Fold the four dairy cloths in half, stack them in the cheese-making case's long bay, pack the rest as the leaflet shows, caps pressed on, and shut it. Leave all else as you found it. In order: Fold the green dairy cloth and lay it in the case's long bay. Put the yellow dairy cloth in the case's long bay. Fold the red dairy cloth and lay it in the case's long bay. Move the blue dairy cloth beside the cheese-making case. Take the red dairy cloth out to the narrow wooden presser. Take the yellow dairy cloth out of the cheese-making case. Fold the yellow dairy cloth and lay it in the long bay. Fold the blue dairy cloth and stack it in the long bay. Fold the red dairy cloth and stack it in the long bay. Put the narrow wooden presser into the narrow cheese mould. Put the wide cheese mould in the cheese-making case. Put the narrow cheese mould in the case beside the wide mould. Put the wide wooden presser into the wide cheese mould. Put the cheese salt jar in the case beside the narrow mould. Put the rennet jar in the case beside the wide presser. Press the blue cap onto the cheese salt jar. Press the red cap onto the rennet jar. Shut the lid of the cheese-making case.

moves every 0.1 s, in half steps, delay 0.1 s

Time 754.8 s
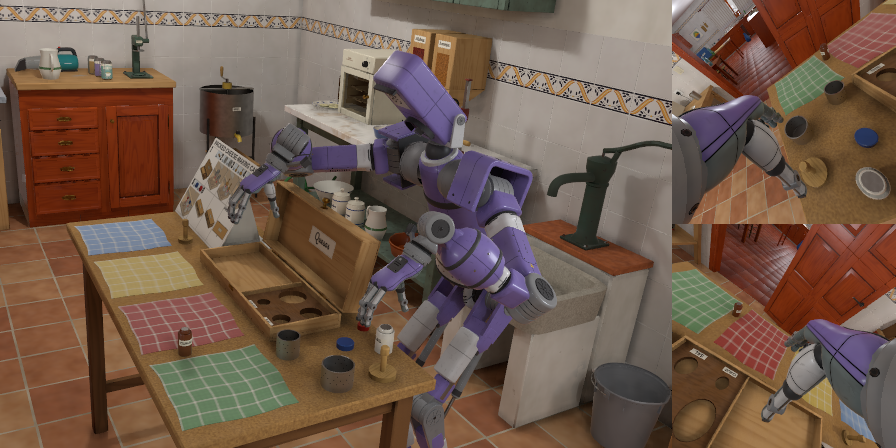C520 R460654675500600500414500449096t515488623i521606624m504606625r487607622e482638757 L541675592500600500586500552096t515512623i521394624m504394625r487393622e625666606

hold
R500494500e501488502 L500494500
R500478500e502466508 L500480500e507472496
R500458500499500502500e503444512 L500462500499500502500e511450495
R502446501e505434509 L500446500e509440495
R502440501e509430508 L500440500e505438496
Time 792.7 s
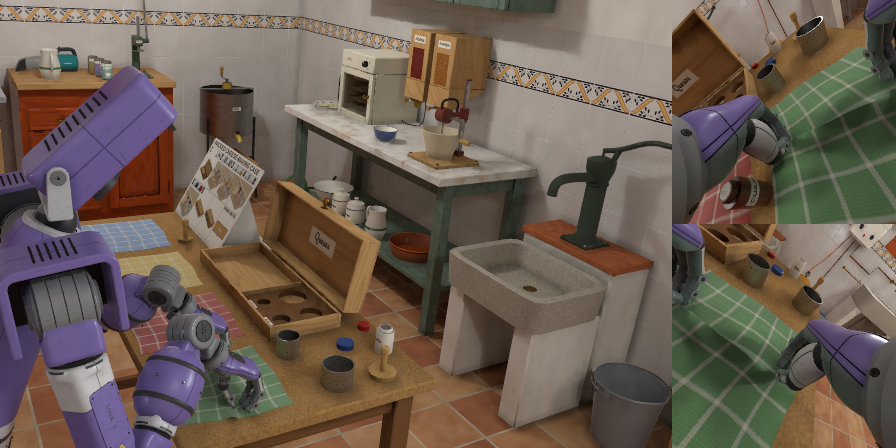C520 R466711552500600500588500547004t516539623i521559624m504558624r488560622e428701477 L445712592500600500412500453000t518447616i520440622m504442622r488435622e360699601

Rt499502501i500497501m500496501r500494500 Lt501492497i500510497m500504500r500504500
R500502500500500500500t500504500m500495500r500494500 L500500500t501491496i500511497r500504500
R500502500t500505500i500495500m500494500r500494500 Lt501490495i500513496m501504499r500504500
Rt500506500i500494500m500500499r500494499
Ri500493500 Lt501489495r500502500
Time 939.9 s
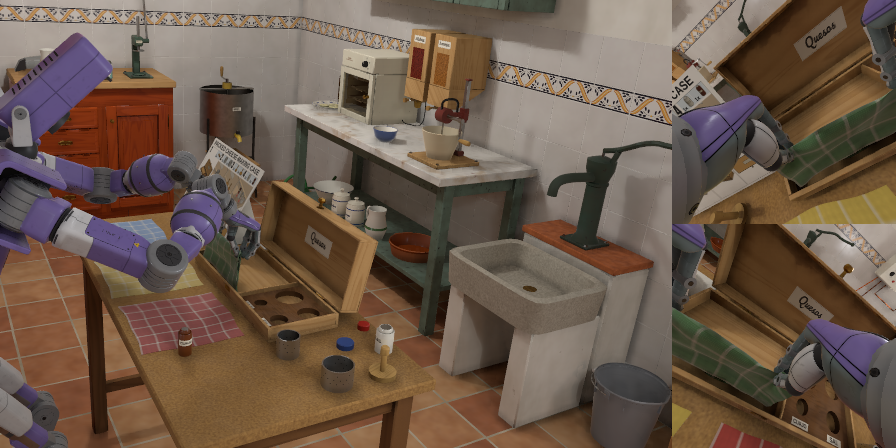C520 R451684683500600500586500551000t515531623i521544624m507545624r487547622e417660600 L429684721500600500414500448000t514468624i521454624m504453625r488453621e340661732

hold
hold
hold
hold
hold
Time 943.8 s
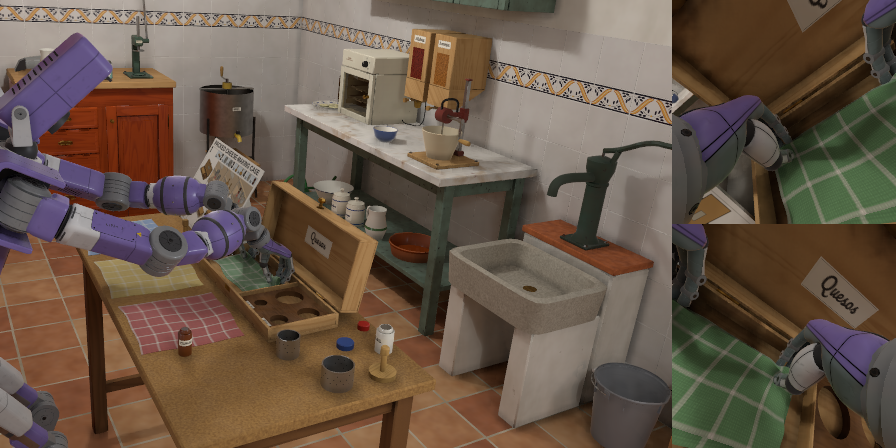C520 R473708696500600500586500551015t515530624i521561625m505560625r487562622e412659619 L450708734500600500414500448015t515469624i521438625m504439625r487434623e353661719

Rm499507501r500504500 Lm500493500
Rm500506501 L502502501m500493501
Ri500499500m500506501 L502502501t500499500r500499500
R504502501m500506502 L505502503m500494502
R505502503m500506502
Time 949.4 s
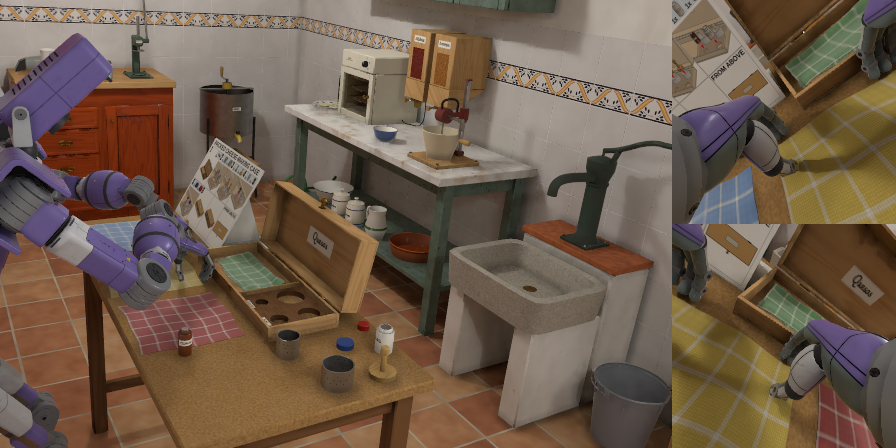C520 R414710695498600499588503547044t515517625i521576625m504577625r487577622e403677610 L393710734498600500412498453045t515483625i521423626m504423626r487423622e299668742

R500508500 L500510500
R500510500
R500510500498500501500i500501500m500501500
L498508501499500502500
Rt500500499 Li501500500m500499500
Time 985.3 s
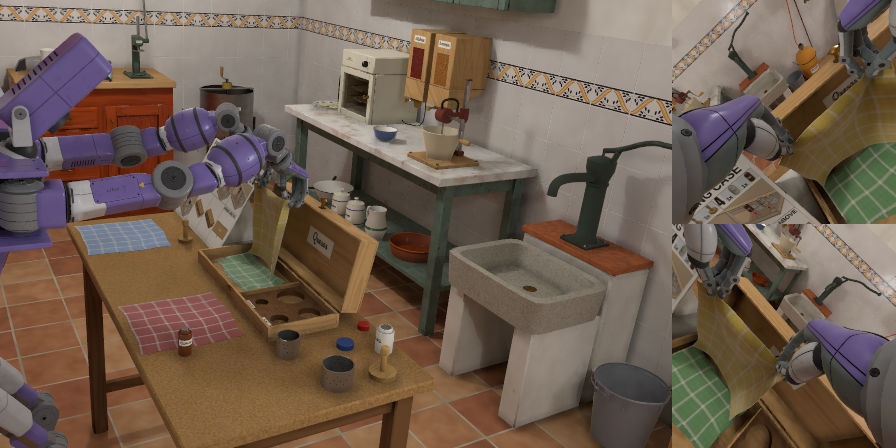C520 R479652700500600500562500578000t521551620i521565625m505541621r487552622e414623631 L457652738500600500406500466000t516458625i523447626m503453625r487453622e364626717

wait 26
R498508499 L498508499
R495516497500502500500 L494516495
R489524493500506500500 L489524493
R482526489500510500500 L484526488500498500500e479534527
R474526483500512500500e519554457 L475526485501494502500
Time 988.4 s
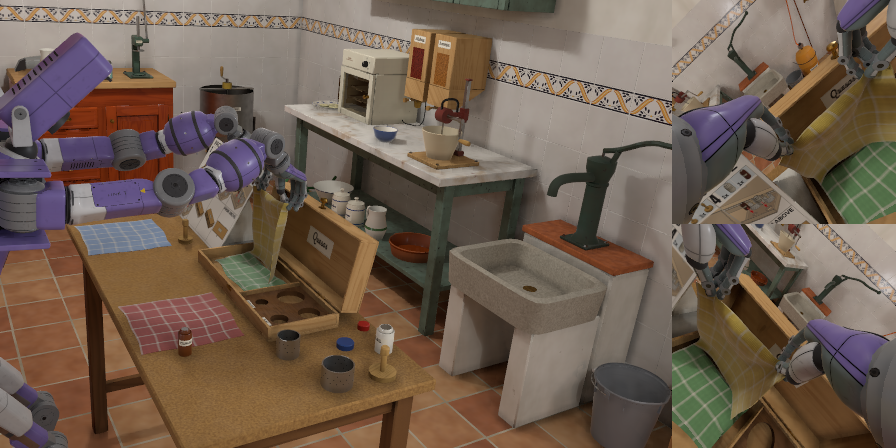C520 R478654699501600500564500577000t521551620i521565625m505541621r487552622e416628628 L456654737500600500406500466000t516458625i523447626m503453625r487453622e363630719

R467522481501514502500 L467522481500494500500
R465522479501514502500 L465520479500494500500
R463522480498514501500 L463522480500494500500
R465524479498514501500 L467524479498492501500
R469524480501514502500 L469526480499492502500
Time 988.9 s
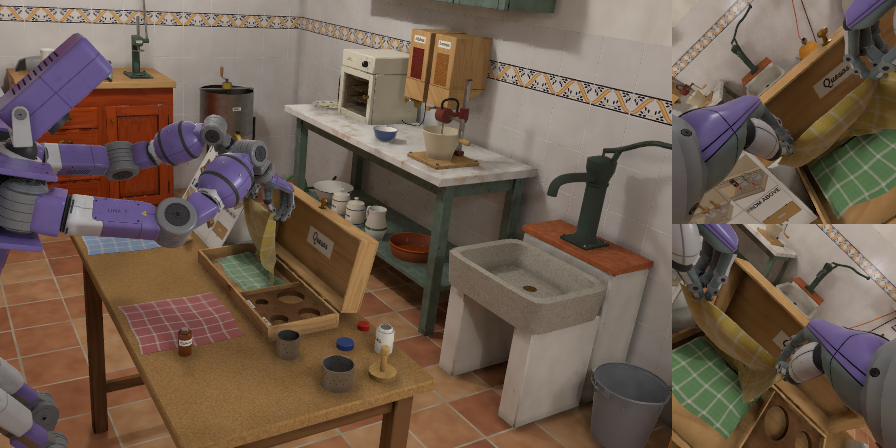C520 R470661694501600500573499569000t521551620i521565625m505541621r487552622e419642617 L448661733501600501408501461000t516458625i523447626m503453625r487453622e355640727

R470528482501514502500 L470528482499494502500
R472528483500512500500 L472528481500494500500
R475526485498512501500 L473526485500494500500
R477524486499510502500 L477522486500496500500
R485518490501508502500 L485516492499496502500
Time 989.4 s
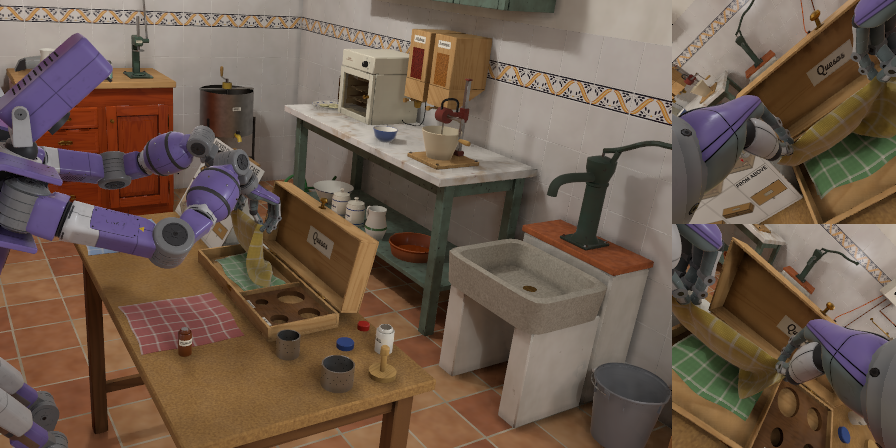C520 R462668689501600500581499559000t521551620i521565625m505541621r487552622e418651610 L440668728501600501411501455000t516458625i523447626m503453625r487453622e349649730

R490510495500504500500 L490512495
R495506497
hold
hold
hold
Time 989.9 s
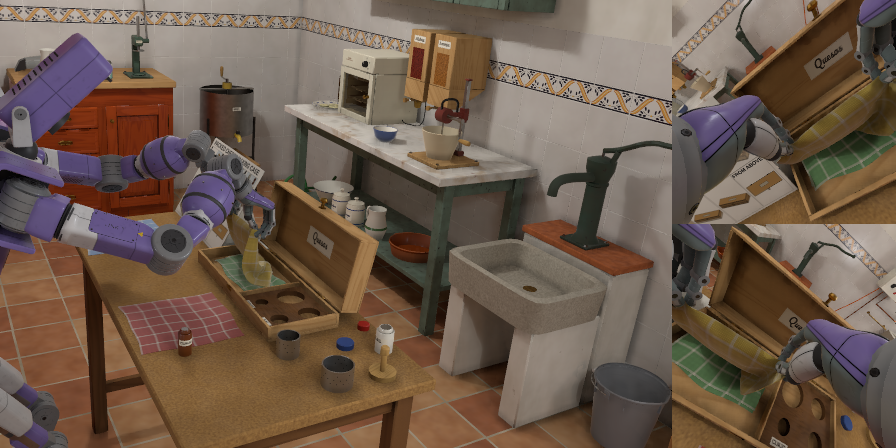C520 R459671688500600500583500556000t521551620i522565625m505541621r487552622e418654609 L437670726500600500412500453000t516458625i523447626m503453625r487453622e348651731

hold
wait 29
R490492495501502498500 L489494493501498498500
R480484487503504495500 L480486487504498493500
R467476479506506492500 L467476481505498490500
R457472475507508489500 L457470475507496488500
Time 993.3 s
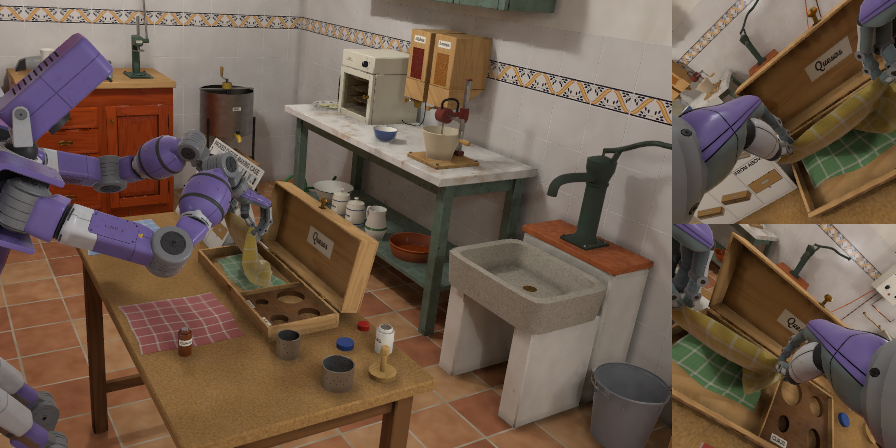C520 R457668686503600502584497555000t521551620i522565625m505541621r487552622e418654607 L435668725503600502412504452000t516458625i523447626m503453625r487453622e346652732

R454468470509508487500e502508466 L452468471507496488500e470504519
R449466469508506485500 L449468469507496488500
R447470468508504485500 L449470469509498487500
R449474469507502488500 L449474467509500487500
R452478472507500488500 L452476471507500488500
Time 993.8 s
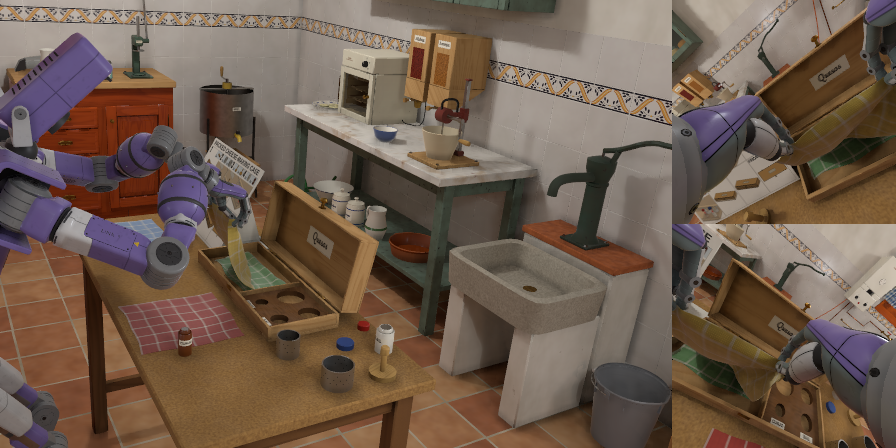C520 R444660678516598510585481549000t521551620i522565625m505541621r487552622e418657599 L422660717516598510415519451000t516458625i523447626m503453625r487453622e339654737

R459480475505500490500 L460482477505500490500
R469486480504500493500 L470486482506500492500
R481490487503500495500 L480490487
R490496495 L490496495
L498498499500500500500
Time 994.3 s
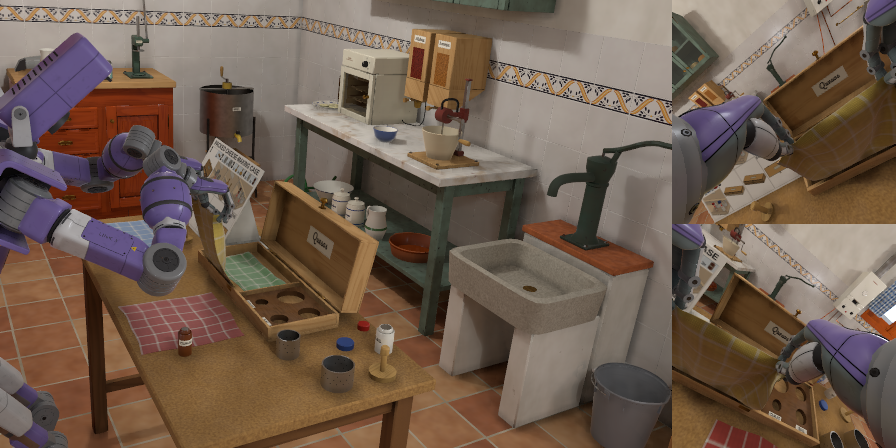C520 R436656673524596514583472548000t521551620i522565625m505541621r487552622e417659594 L414656712524596514417528452000t516458625i523447626m503453625r487453622e335655738

L500500500
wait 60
Lm502509495
hold
hold
hold
hold
hold
hold
hold
hold
hold
hold
hold
hold
hold
hold
hold
hold
hold
hold
hold
hold
hold
hold
hold
hold
hold
hold
hold
hold
hold
hold
hold
hold
hold
hold
hold
hold
hold
hold
hold
hold
hold
hold
R500500500500496500500 L500500500500502500500
R502500501498490501500 L502500501500504500500
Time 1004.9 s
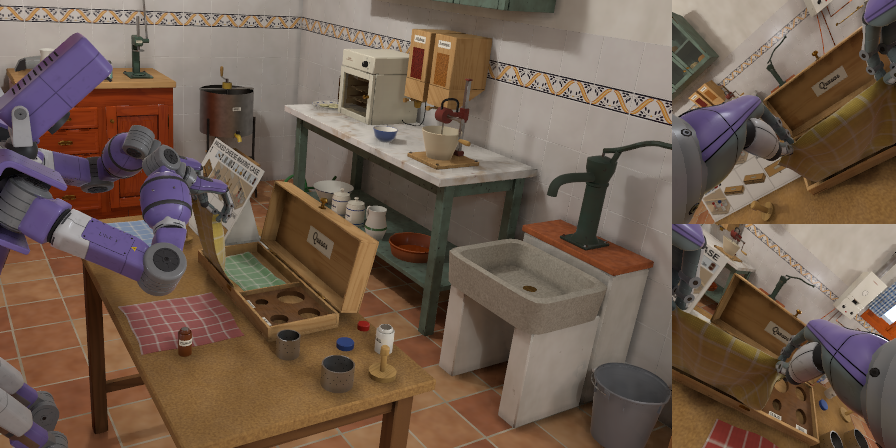C520 R436656673524596514583473548000t521551620i522565625m505541621r487552622e417659594 L414656712524596514417528452000t516458625i523447626m503454625r487453622e335655738

R502498501498482501500 L502498501499506502500
R504498499497478503500 L502498501499508504500
R504498499497476503500 L502498501499510504500
R504498501497474503500 L502498501497510503500
R504498501497472503500m500498499 L503498503497510503500
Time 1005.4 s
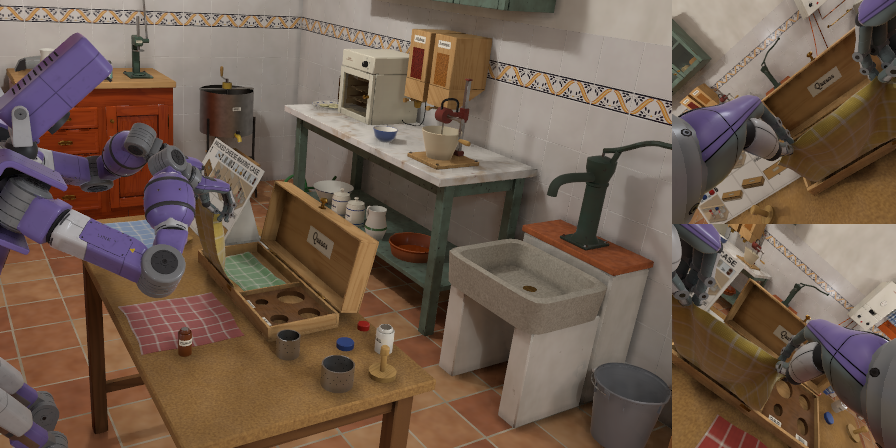C520 R436655674520597515575475561000t521551620i522565625m505541621r487552622e418659591 L414655712522597512413525457000t516458625i523447626m503454625r487453622e334655739

R506498498497472503500 L503498503499510504500
R504498499497474503500e504490480 L503496503499510504500
R504498501497474503500t498519490 L502498501499510504500e496490507
R504498501497474503500i499484495 L502498501497510505500
R504498501497474503500 L503498503497510503500
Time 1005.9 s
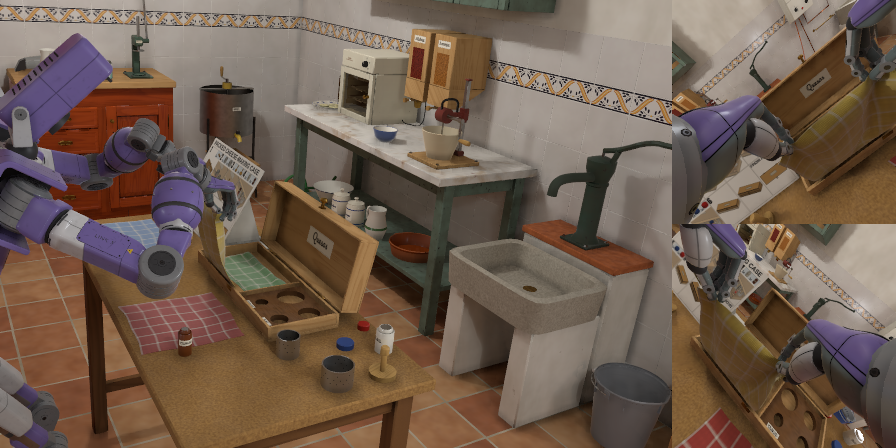C520 R437655674514598516558479579000t521552620i521565625m504540621r487552622e418657586 L415655713519598509409521465000t516458625i523447626m503454625r487453622e333653740

R504498501497472503500 L503498503499510502500
R504498501497474503500t498519489i499483494m500498500r500499500 L502500501499510504500
R504498501497474503500 L502498501497510505500
R504498501497474503500 L503498503497510505500
R504498501497474503500 L505496503499510502500
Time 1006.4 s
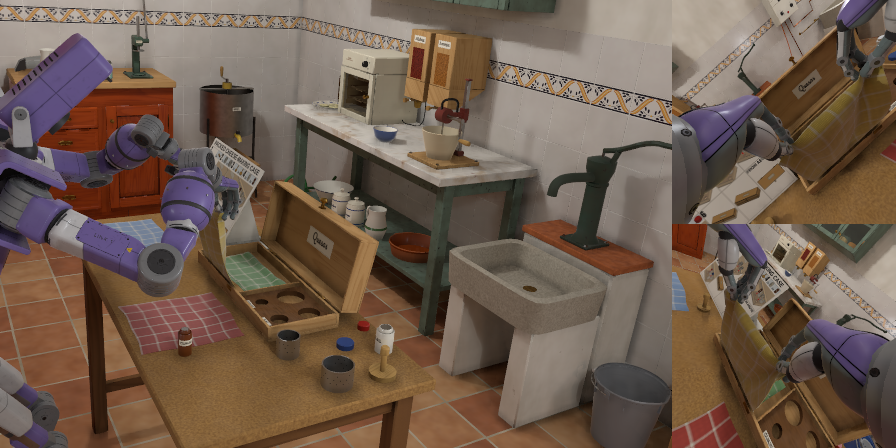C520 R438655674507599515537484591000t520553620i521566625m505540621r487551622e419655585 L415655713516599505405517473000t516458625i523447626m503454625r487453622e332652741

R509496503497474503500 L510496505499510504500
R528492517490476503500 L527492515498508509500
R546486528486482502500 L545488526496506516500
R551484533484486503500 L551484533496504516500
R546486530486488502500 L546486530498502513500
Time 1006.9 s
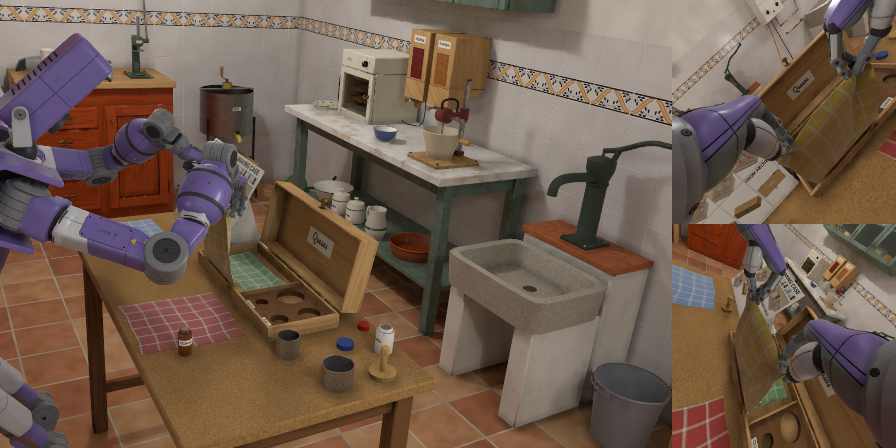C520 R443653677502600509517491598000t520553620i521566625m505539621r487551622e421649592 L421653716509600502402509481000t516458625i523447626m503454625r487453622e337648740

R533490521490490501500 L535488521498502509500
R523492514493494498500 L522492512500502506500
R510496505496498499500 L510496505
L504498501500500500500
L500500500
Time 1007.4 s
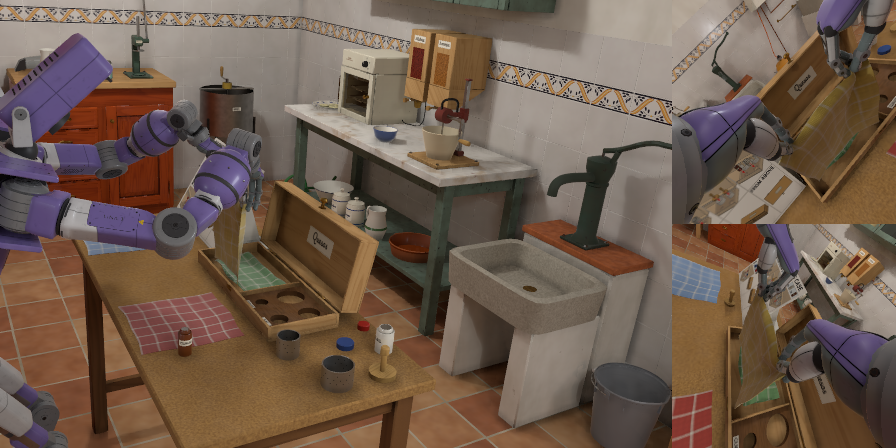C520 R451650682500600500509500600000t520553620i521566625m505539621r487551622e422641603 L429650721500600500402500483000t516458624i523447626m503454625r487453622e345642737

hold
hold
hold
hold
hold
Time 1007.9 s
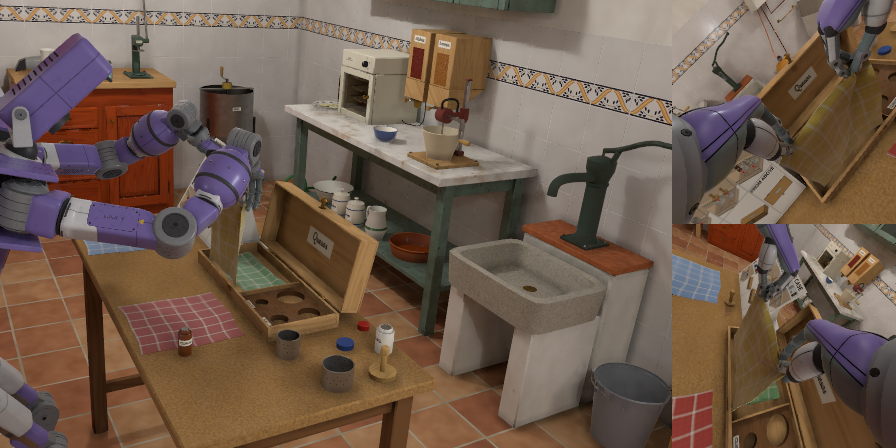C520 R451650682500600500509500600000t520553620i521566625m505539621r487551622e422641603 L429650721500600500402501483000t516458624i523447626m503454625r487453622e344642737

hold
hold
hold
hold
hold
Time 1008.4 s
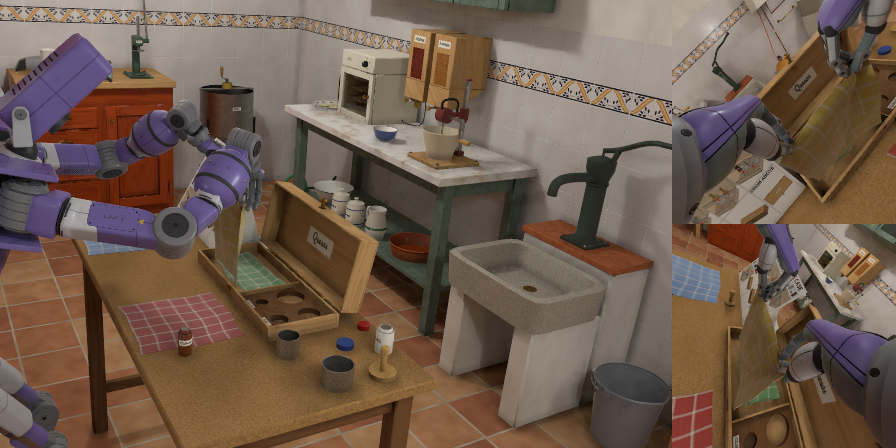C520 R451650682500600500509500600000t520553620i521566625m505539621r487551622e422641603 L429650721500600500402501482000t516458624i523447626m503454625r487453622e344642737

hold
hold
hold
hold
hold
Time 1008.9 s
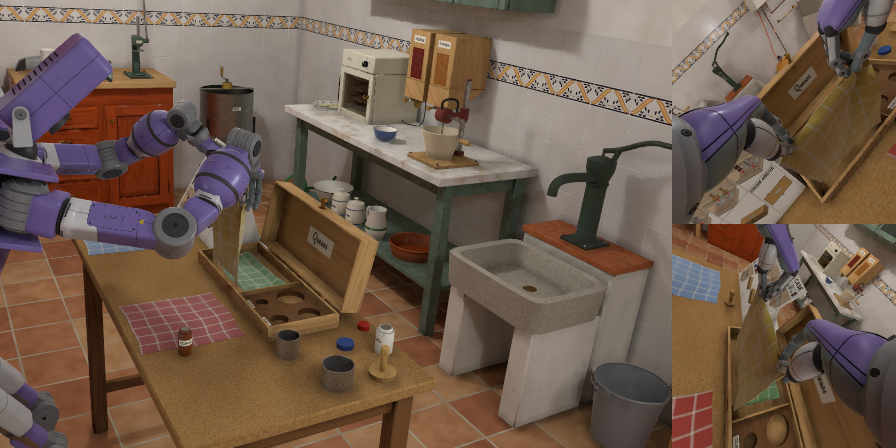C520 R451650682500600500509500600000t520553620i521566625m505539621r487551622e422641603 L429650721500600500402501482000t516458624i523447626m503454625r487453622e344642737

hold
hold
hold
hold
hold
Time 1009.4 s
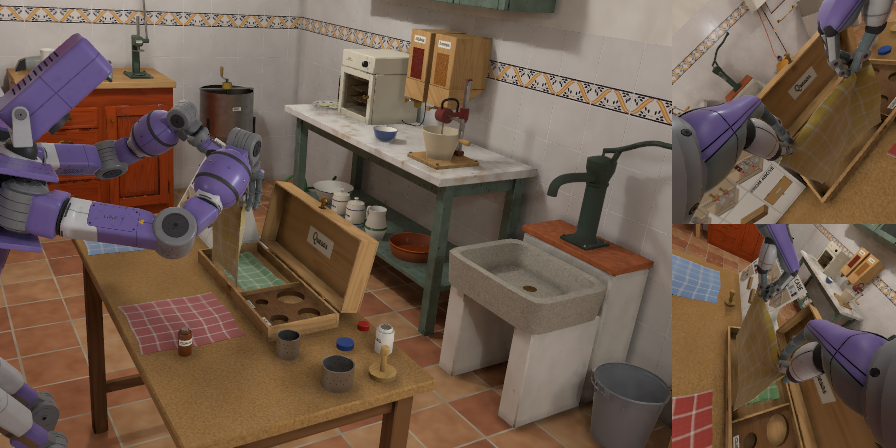C520 R451650682500600500509500600000t520553620i521566625m505539621r487551622e422641603 L429650721500600500402501482000t516458624i523447626m503454625r487453622e344642737

hold
hold
hold
hold
hold
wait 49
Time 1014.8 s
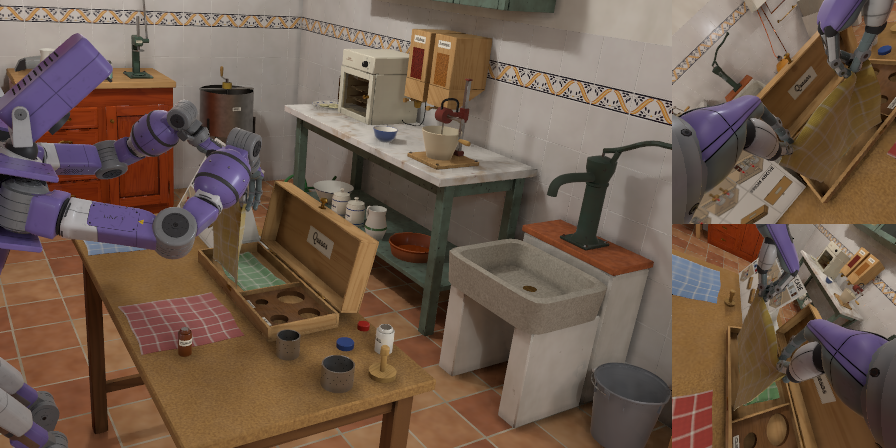C520 R451650682500600500509500600000t520553620i521566625m505539621r487551622e422641603 L429650721500600500402501482000t516458624i523447626m503454625r487453622e344642737

hold
R508500506501500498500 L508500506502500499500
R518500511503500495500 L518500511503500497500
R528500517504500493500 L528500517505500494500
R535502521504500493500 L535500521505500490500
R540500523505500490500 L541500525505500490500
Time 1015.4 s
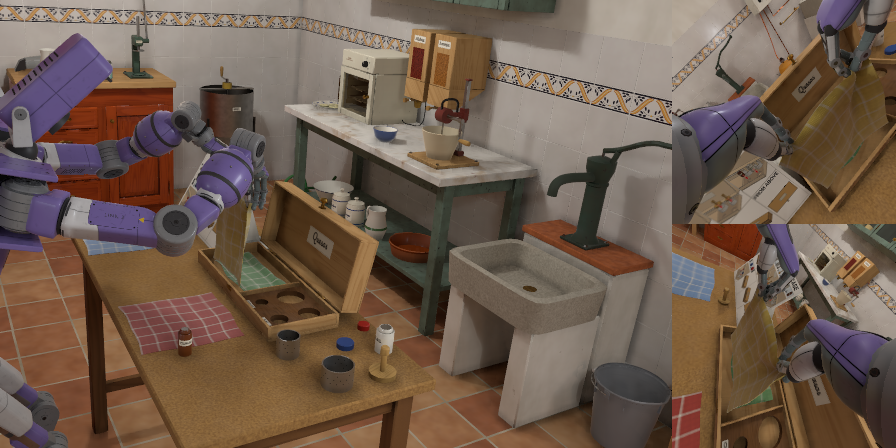C520 R456650684503600502509498600000t520553620i521566625m505539621r487551622e422640604 L433650724503600503402504483000t516458624i523447626m503454625r487453622e346642736

R541500525507500488500 L541502525505500490500
R541500525507500489500 L541500525507500489500
R542502527505500490500 L542500527507500489500
R543500527507500488500 L543500527507500488500
R543500527507500488500 L543502527507500488500
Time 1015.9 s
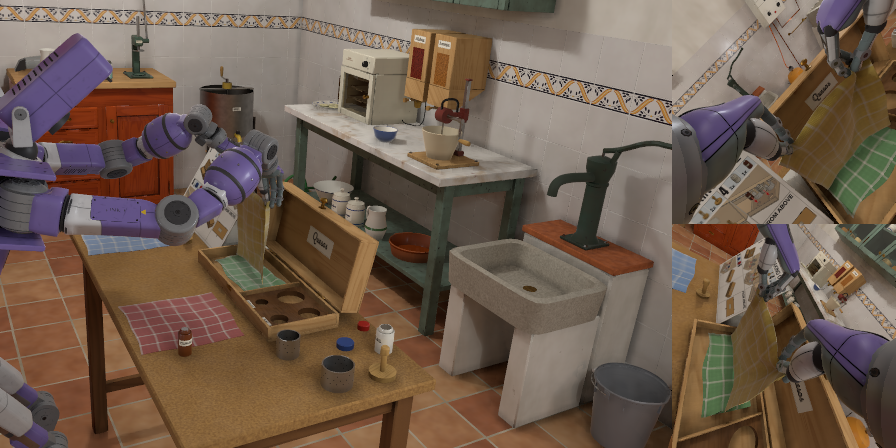C520 R467650691512599507508492599000t520553620i521566625m505539621r487551622e421636611 L445650731512599508402513483000t516458624i523447626m503454625r487453622e349641733

R543500525507500489500 L543502525507500489500
R543500525507500489500 L541500525505500490500
R538502524505500490500 L538500522505500490500
R531500520503500491500 L531500520505500490500
R523500514504500493500 L523502514504500493500
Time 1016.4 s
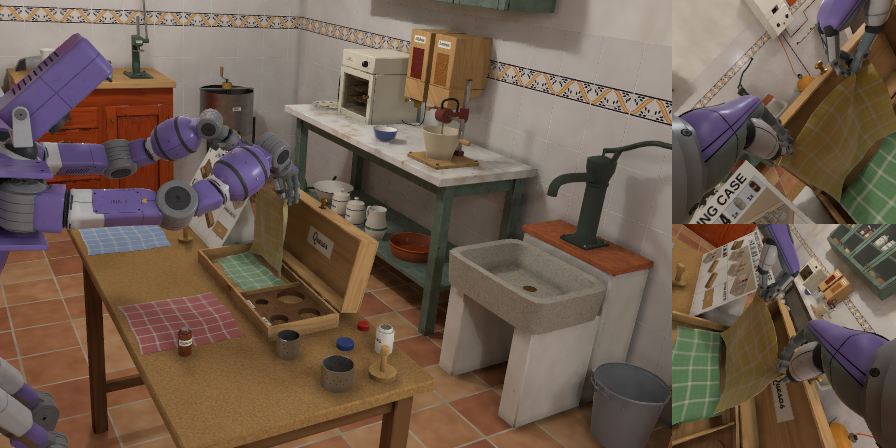C520 R478651698521597513507486599000t520553620i521566625m505539621r487551622e419631619 L456650737521597513404523484000t516458624i523447626m503454625r487453622e354639729

R515500510 L515500510
R507500504501502498500 L507500504501500498500
R502498501
hold
hold
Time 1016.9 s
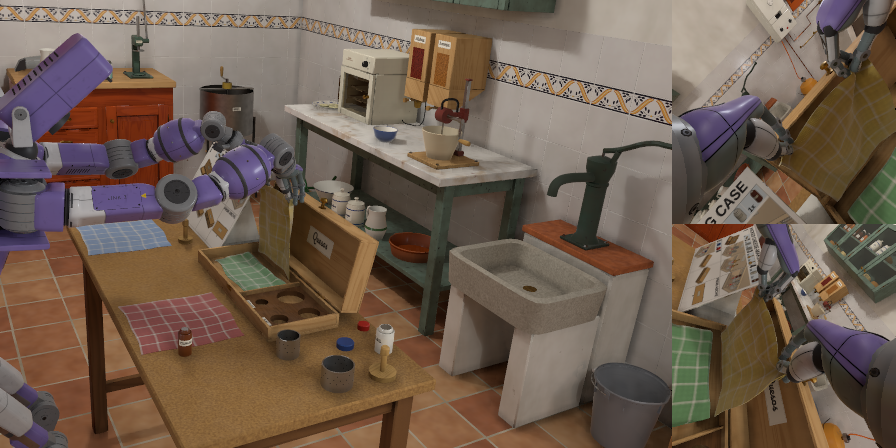C520 R481650700524596514507484598000t520553620i521566625m505539621r487551622e418628623 L459650739524596514405526485000t516458624i523447626m503454625r487453622e355639728

hold
hold
hold
hold
R498510499 L498508499
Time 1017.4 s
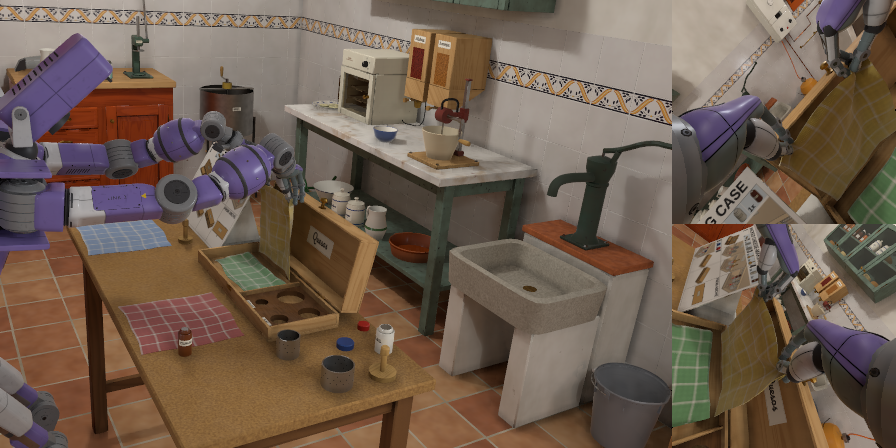C520 R481650700524596514507484598000t520553620i521566625m505539621r487551622e418628623 L459650739524596514405526485000t516458624i523447626m503454625r487453622e355639728

R494518495 L493518496
R487526491499500502500 L485526492501500502500e485516513
R478528488 L478528488499500504500e479518515
R470526482497498505500 L470526482495500506500e479518515
R462522476495498510500 L464522477494500508500
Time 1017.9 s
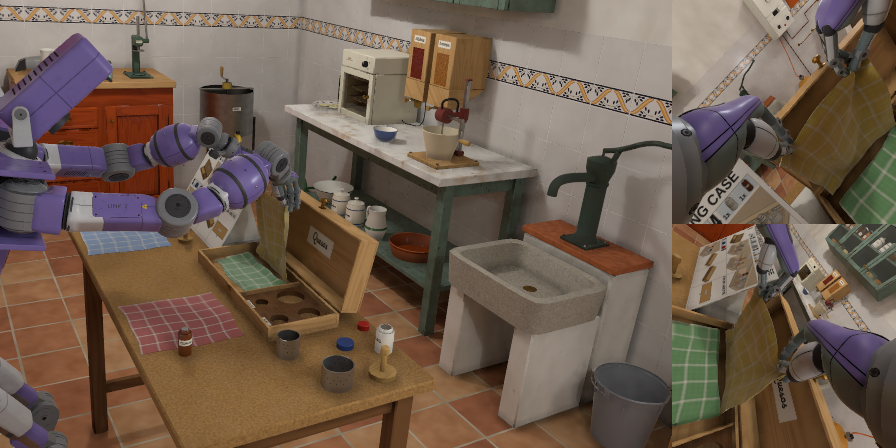C520 R478656698523596513508485599000t520553620i521566625m505539621r487551622e419635618 L455656737522597514404524485000t516458624i523447626m503454625r487453622e352642730

R459520475493500511500 L459518475495500510500
R459520475493500511500 L460518477495500510500
R464524477495500510500e505524467 L464524477495500510500
R467530481497500509500 L467530479494500508500
R469536480496500507500 L467536481494500508500
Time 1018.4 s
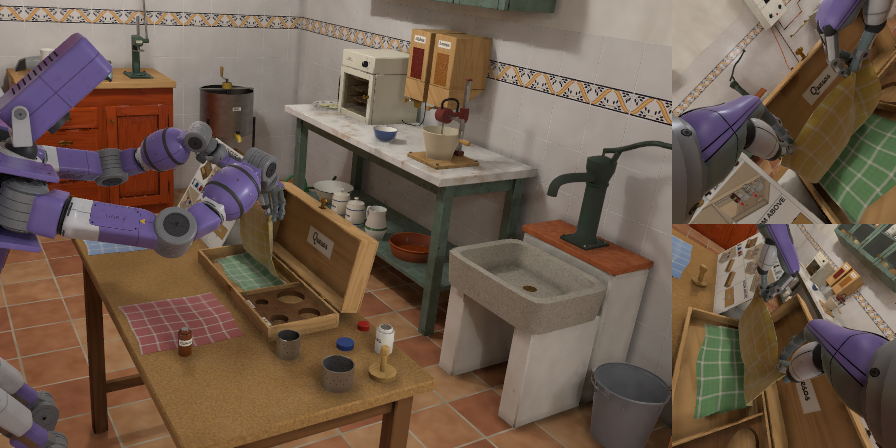C520 R467662691515599508508490599000t520554620i521566625m505539621r487551622e421643609 L445662731515598509403516483000t516458624i523447626m503454625r487453622e346647733

R470534482496500507500 L468536482494500508500
R470536482496500507500 L470538482496500507500
R470538482496500507500 L472536481496500507500
R469538480496498507500 L470538482496500507500
R470538482496498507500 L470538482496500507500
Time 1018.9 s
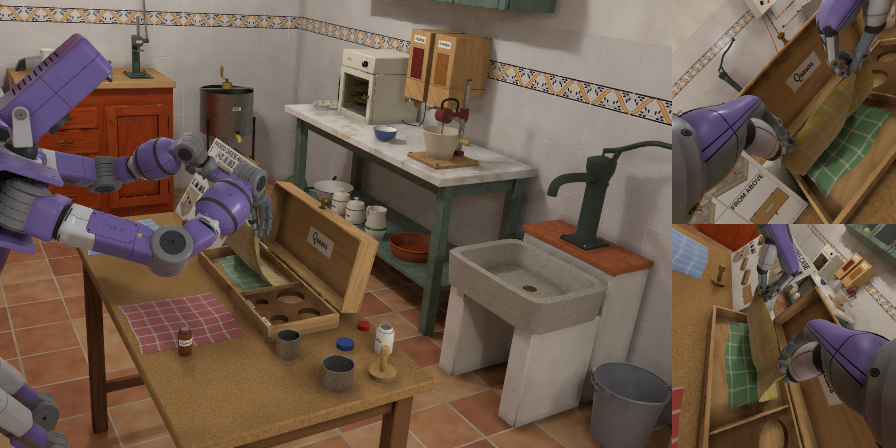C520 R459672686508600505509494599000t520554620i521566625m505539621r487551622e420651602 L436672725508600505402509483000t516458624i523447626m503454625r487453622e341654735

R470538482494500508500 L470538482496500507500
R470536482494500508500 L472536481494500508500
R474532483496500507500 L474532483496500507500
R477528486498500507500 L477528486497500505500
R485520490 L483522491497500505500
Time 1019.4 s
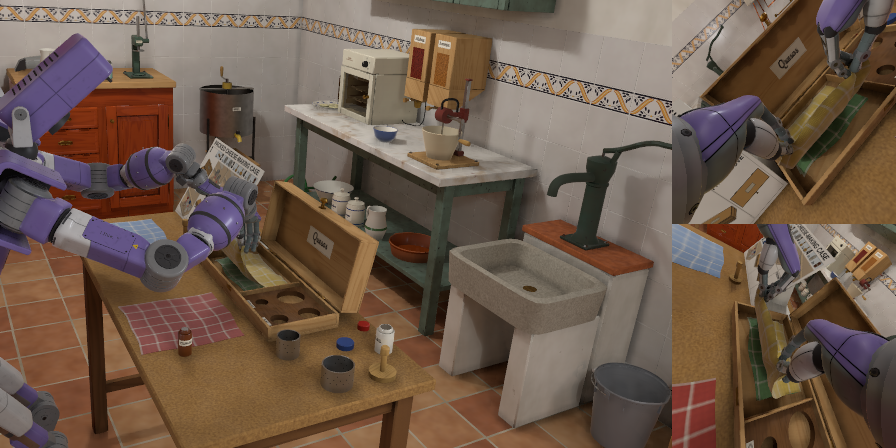C520 R451681681502600501509499600000t520554620i521566625m505539621r487551622e418658596 L428681721502600502402502482000t516457624i523447626m503454625r487453622e336659736

R489514493499500502500 L488514495
R495508497 L495506497
hold
hold
hold
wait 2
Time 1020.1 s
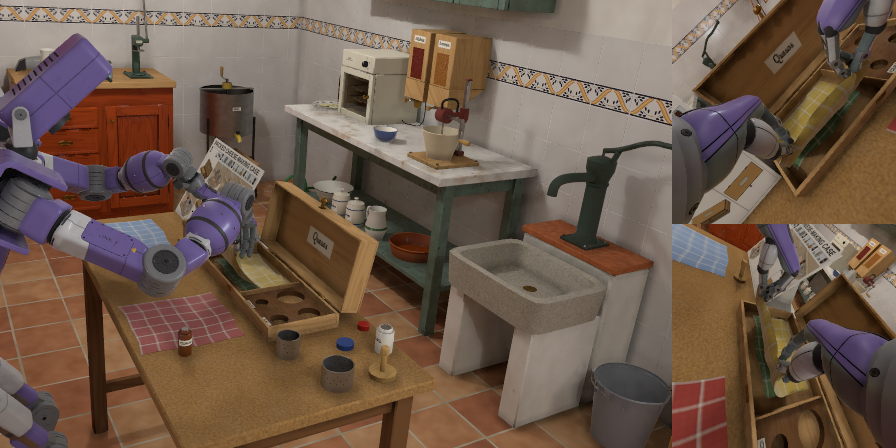C520 R449684680500600500509500600000t520554620i521566625m505539621r487551622e417660594 L426684720500600501402500482000t516457624i523447626m503454625r487453622e334661736

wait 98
R507506504 L507506504
R515512508 L515514510
R525520515 L525522515
R533528519 L531528520
R533532521501500498500 L533532521501500498500e514498492
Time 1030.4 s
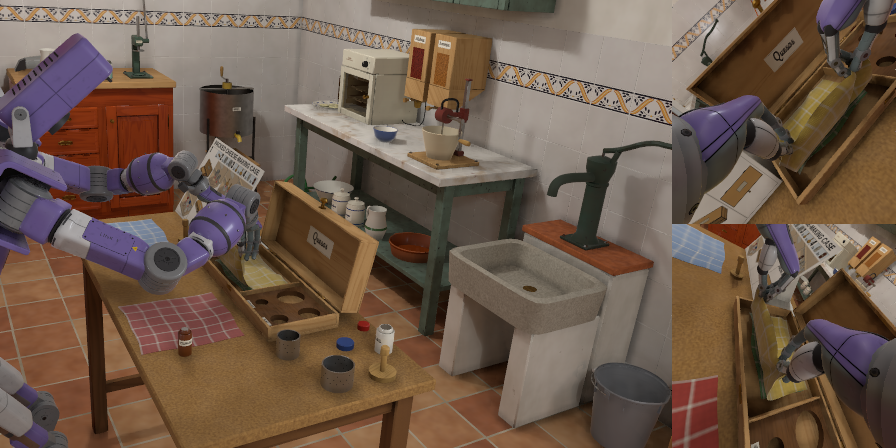C520 R452687682500600500509500600000t520554620i521566625m505539621r487551622e417660597 L430687722500600500402500482000t516457624i523447626m503454625r487453622e336661735

R535536521502500493500 L536534523503500495500
R535534521504502493500 L536534523504500493500
R535534521504502493500 L535534521504498493500
R535532521504508493500 L535532521504492493500
R533532521505514494500 L533534521504484493500
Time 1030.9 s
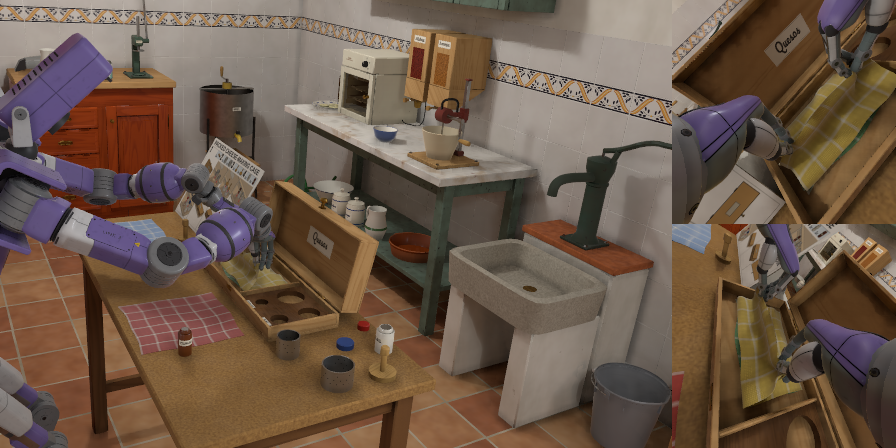C520 R462696688505600503510497599000t520554620i521566625m505539621r487551622e416660604 L440696728505600503402505481000t516457624i523447626m503454625r487453622e340662732

R533532521507516494500 L533534519504482493500
R533532521506514492500 L532532518502484493500
R530532518504508493500 L530530518502490493500
R525528515503504495500 L526528517504496493500
R518520511503502495500 L520522511
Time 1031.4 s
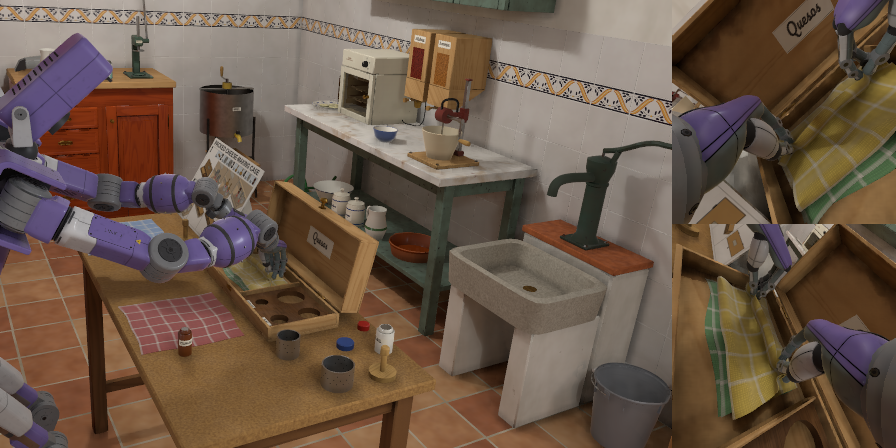C520 R471705694510599506520492598000t520554620i521566625m505539621r487551622e414660612 L448704733510599506405511470000t516457624i523447626m503454625r487453622e345664726

R512514507 L512514507503500497500
R507508502
L501502502
hold
hold
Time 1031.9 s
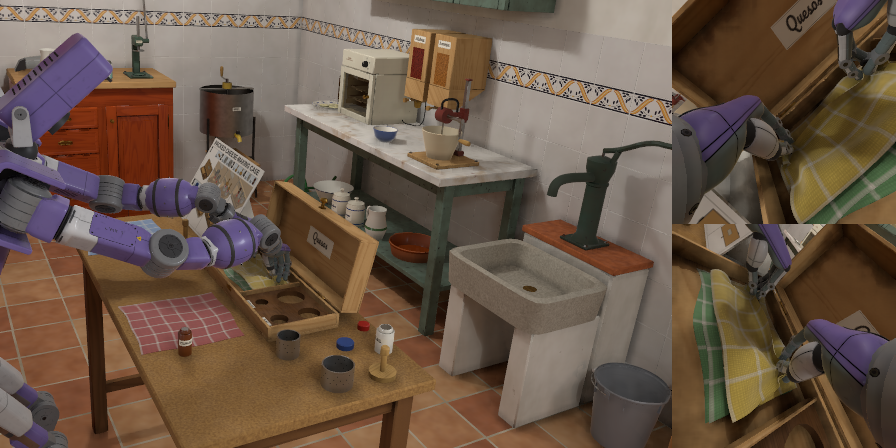C520 R473707695512599507521491597000t520554620i521566625m505539621r487551622e413659616 L451707734512599508406513470000t516457624i523447626m503454625r487453622e347664724

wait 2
Rt499517490 Li496520490
Rt498508495i500486496m500505501r500504500 Lt502479490i497513494m502502498r500495500
Rt496489502i500494499m499517504r500510500 Lt500499497i498496499m500490500r500490500
R501500502t495476504i500499500m498524504r501509499 Lt499513500i499487501m501484501r500483500
Rt495474504i500501500m500520502r500511500 Lt498517501i499487500m501486500r500488500
Rt495477503m501517501 Lt498517501i499491499m501486500r501492500
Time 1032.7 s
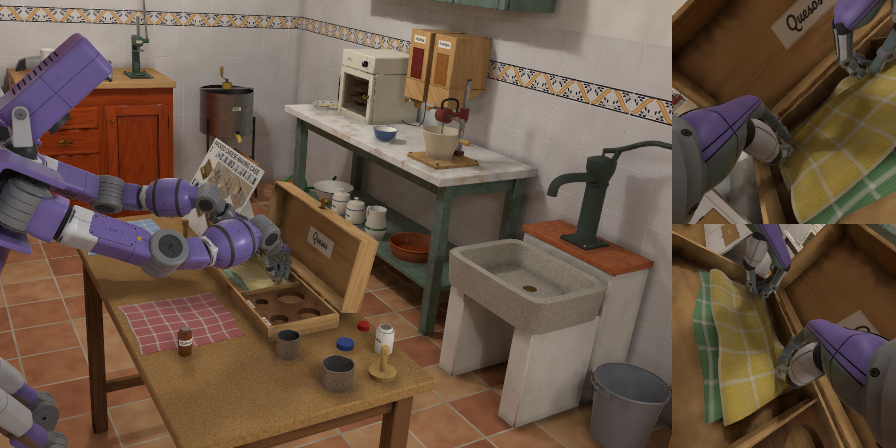C520 R473707695512599507521491597006t517540623i521563625m503557625r488560621e413659616 L451707734512599508406514470006t516462623i522439626m503442625r487441622e347664724

R500498500t498492501m501506500r500505500 Lt499507501i499498499m500494500r500495500
Rt500499500 Lt500501500
Rr500501500
Rt501502500m500499500 Lr500499500
Rm500501500r500499500 L502500501
Rt501507499i500497500m500499500r500496500
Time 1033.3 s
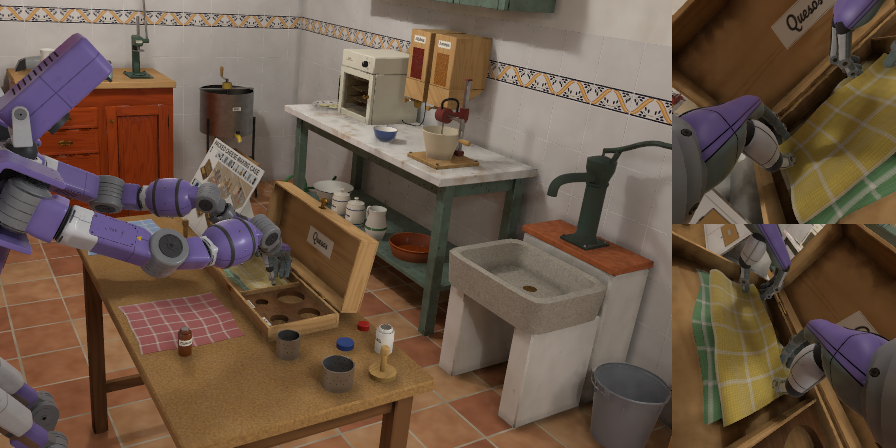C520 R473707695512599507521491597024t515527624i521566625m504566625r488566622e413659616 L451707734512599508406514470024t515473624i521434626m504434625r487434622e347664724

R502500501t501512497i500494498m500498499
Rt501513496i500493498m500496499r500497500 L500498500
Rt500507498i500496499r500498500
Rt499490503i500505502m500501501r500504500
hold
